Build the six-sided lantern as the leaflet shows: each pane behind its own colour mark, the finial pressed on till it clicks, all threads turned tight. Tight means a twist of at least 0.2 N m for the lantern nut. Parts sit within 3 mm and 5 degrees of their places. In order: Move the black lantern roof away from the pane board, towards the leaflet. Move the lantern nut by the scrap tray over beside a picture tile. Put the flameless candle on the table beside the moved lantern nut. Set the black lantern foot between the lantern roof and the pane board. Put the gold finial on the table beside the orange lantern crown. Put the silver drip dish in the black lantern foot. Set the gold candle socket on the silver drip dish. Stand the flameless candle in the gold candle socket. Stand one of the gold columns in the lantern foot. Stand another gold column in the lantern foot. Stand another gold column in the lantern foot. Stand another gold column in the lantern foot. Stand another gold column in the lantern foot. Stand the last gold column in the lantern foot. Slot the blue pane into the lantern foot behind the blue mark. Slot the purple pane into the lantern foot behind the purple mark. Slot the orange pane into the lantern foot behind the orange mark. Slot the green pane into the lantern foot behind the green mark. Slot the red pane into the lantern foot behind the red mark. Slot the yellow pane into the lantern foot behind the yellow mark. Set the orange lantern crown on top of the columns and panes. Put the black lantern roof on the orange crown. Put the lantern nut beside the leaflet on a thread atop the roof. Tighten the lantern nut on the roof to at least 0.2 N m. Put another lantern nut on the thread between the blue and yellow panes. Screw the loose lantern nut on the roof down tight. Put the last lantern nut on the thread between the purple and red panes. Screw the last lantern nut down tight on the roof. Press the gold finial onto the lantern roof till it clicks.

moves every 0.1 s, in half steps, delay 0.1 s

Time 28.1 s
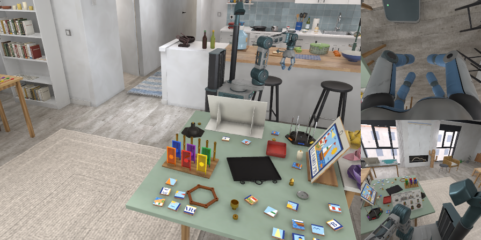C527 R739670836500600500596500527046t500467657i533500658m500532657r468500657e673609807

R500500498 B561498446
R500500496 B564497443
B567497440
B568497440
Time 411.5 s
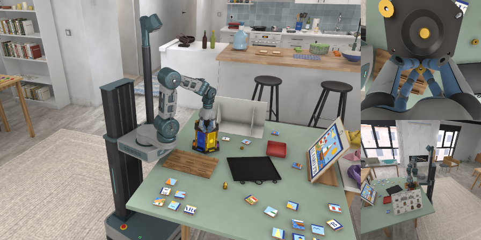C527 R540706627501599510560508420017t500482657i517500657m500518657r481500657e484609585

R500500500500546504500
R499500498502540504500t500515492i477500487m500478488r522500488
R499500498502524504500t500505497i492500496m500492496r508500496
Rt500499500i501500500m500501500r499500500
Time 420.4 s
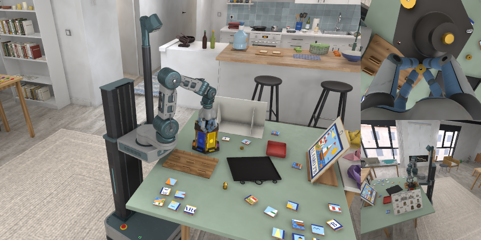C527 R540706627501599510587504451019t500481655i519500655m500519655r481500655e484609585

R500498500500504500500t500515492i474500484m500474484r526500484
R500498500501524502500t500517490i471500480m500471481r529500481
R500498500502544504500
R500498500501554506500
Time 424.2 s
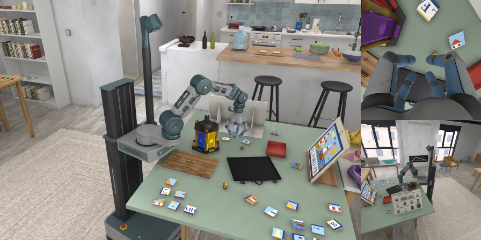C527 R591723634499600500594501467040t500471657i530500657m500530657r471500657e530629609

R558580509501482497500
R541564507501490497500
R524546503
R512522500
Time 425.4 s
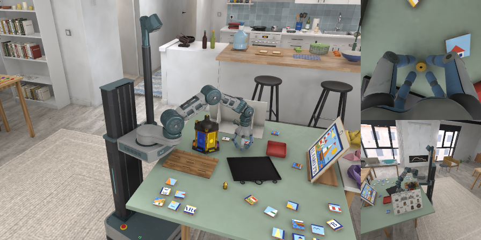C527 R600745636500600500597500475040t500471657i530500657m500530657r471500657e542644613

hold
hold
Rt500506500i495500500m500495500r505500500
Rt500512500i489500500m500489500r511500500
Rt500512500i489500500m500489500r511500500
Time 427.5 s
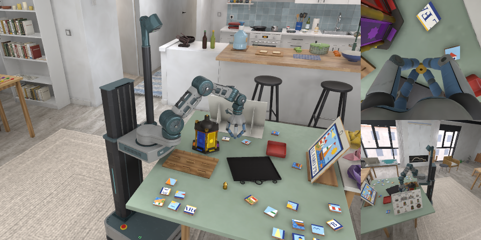C527 R586720642501600500598499479019t500482657i519500657m500520657r481500657e524625611

R442412523501496502500
R442412523501496502500
R444410522498496501500
R446410523498496501500
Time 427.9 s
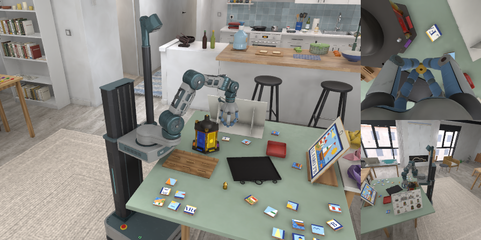C527 R573702647501600501598499481019t500482657i519500657m500520657r481500657e512617609

R448416522499496503500
R452426520499496503500
R457452517
R464486518
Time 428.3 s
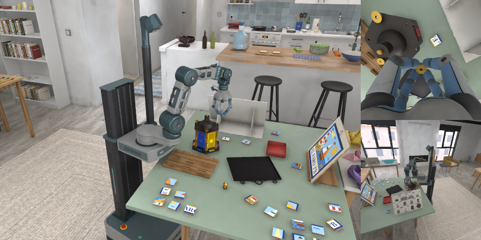C527 R563685651501600500599499484019t500482657i519500657m500520657r481500657e505613607

R476526511
R489556504
R496560500
R498548501
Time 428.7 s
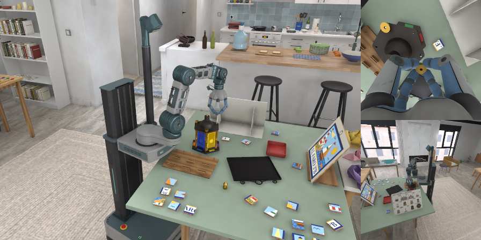C527 R558692653500600499599500484019t500482657i519500657m500520657r481500657e504613608

R500526500502498499500
hold
hold
hold
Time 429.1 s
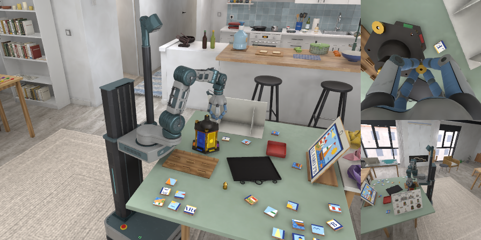C527 R558697653500600500599500485019t500482657i519500657m500520657r481500657e505613608

R500500500
R500504500
R500508500
R500510500
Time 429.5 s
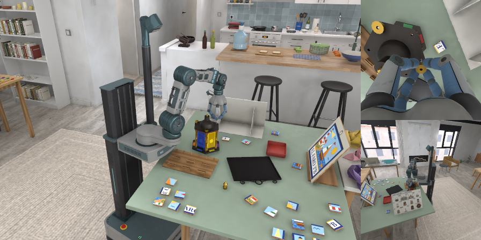C527 R558698653500600500599500485019t500482657i519500657m500520657r481500657e505613608

R500510500
R500510500
R500510500
R499510498
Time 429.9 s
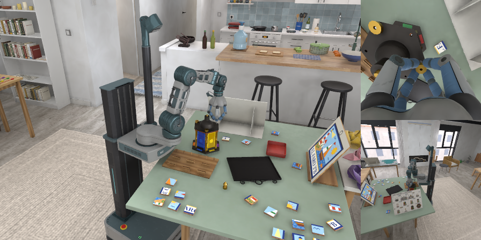C527 R558700653500600500599500485019t500482657i519500657m500520657r481500657e505614608

R499512498
R500512500
R500510500
R498510501
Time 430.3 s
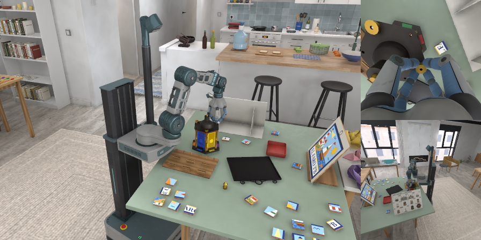C527 R558702653500600500599500485019t500482657i519500657m500520657r481500657e506614609

R500512500
R500512500
R500510500e503508496
R500508500m499485492r515500492
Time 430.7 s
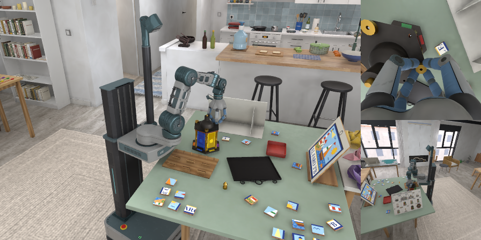C527 R558705653500600500599500485019t500482657i519500657m500520657r481500657e507615609

hold
hold
R500500500
hold
hold
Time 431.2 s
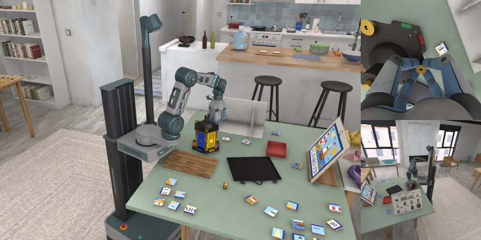C527 R558705653500600500599500485019t500482657i519500657m500520657r481500657e507615609

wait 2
Rm499485493
R500500500500512500500
R500500500500536500500
R500500500500552500500
R500500500500556500500
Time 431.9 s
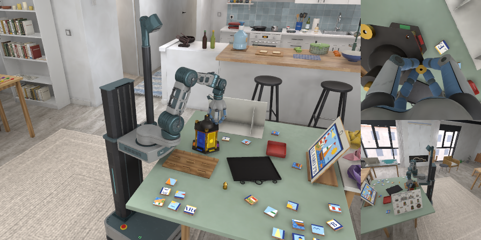C527 R558705653500600500595500468019t500482657i519500657m500520657r481500657e507615609

R499500498500544500500t500504498i493500497m499492497r508500497
Rt500499500i499500500m500499500r499500500
Rt500498500i502500500m500502500r498500500
R500502500500500500500t500496500i504500500m500504500r496500500
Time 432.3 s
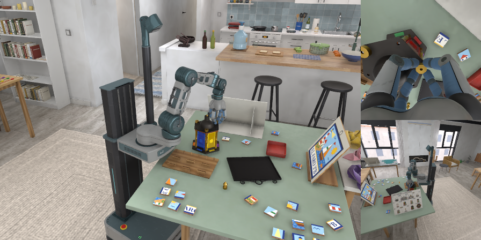C527 R558705653500600500584500446021t500481657i520500657m500521657r480500657e507615609

Rt500494500i506500500m500506500r494500500
R500500500t500494500m500505500r495500500
Ri503500500m500502500
hold
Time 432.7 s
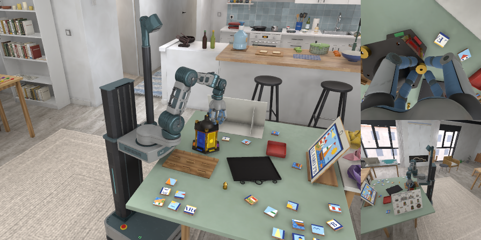C527 R558705653500600500584500446033t500474657i526500657m500527657r474500657e507615609

R499490503t500488500i511500500m500511500r488500500
R500472504t500477500i523500500m500523500r477500500
R503466519500496500500
R506476540500488500500
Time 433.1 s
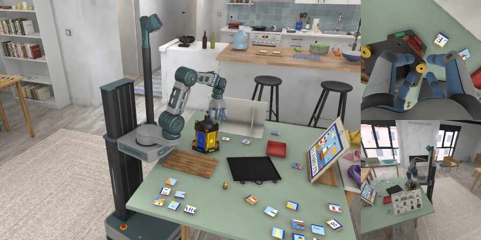C527 R558701654500600500584500446064t500457657i541500658m500541658r459500657e506614609

R510490559500482500500
R510498563500480500500r498500500
R510504559500480500500
R508514552500482500500
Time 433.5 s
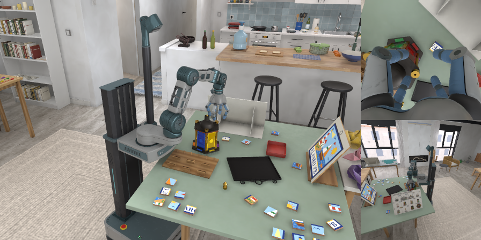C527 R560699666500600500590500457080t500451657i549500657m500550657r451500657e511617618

R506524540500488500500
R503532521
R496526497
R488514475
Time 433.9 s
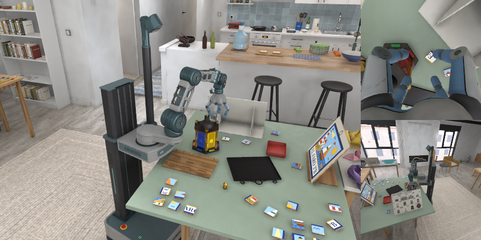C527 R561705673499600500593500464080t500451657i549500657m500550657r451500657e513619623

R497502470
R522498481
R539500488
R544502476r494500501
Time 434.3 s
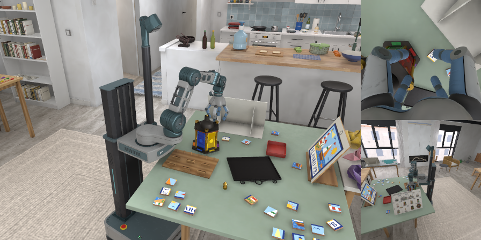C527 R562705669500600500593500464080t500451657i549500657m500550657r456500656e514619621

R533502482
R522502506r488500502
R496502530r488500502
R460500536r496500500
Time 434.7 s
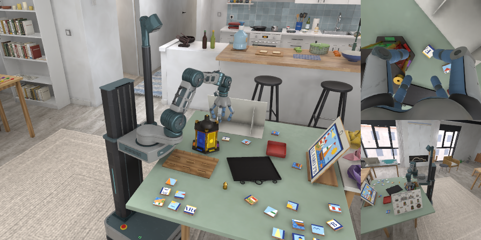C527 R569706668499600500593501464080t500451657i549500657m500550657r450500658e517621623

R447498516r501500500
R459498484r503500499
R492500473
R521500484r502500500
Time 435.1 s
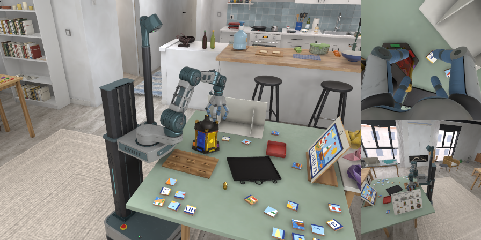C527 R560706669500600500593500464080t500451657i549500657m500550657r450500657e512618620

R539500488
R544502476r495500501
R535502481r492500501
R524502507r488500502
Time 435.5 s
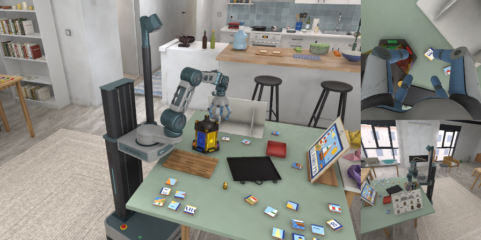C527 R567705667500600500593500464080t500451657i549500657m500550657r459500656e516620621

R498502529r488500502
R460500536r496500500
R446498514r501500500
R461498483r503500499
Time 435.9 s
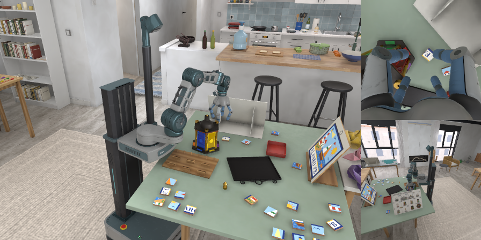C527 R563706672500600500593500464080t500451657i549500657m500550657r448500658e513619623

R493500472r502500500
R521500484
R539500488
R544502476
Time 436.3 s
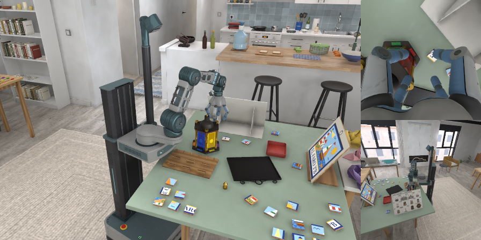C527 R562705669500600500593500464080t500451657i549500657m500550657r456500657e514619621

R535502481r492500501
R523502505r489500501e519518510
R498502529r488500501
R462502535r496500500
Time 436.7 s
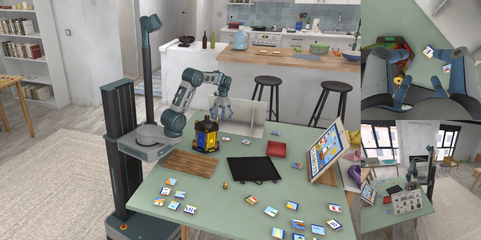C527 R569706668499600500593500464080t500451657i549500657m500550657r450500657e517621622

R445498517r501500500
R460498486r502500500
R493500472
R523500483
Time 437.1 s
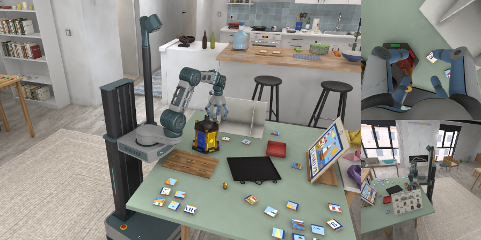C527 R560706669500600500593500464080t500451657i549500657m500550657r450500657e512618620

R539500488
R544502476
R533502482500498500500r493500501
R522502506r489500502
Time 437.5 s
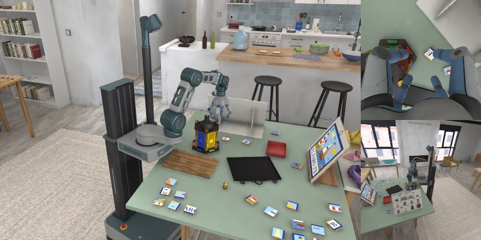C527 R567705667500600500593500464080t500451657i549500657m500550657r458500656e516620620

R498502529r489500502
R462502535r496500501
R447498516r501500500
R459498484
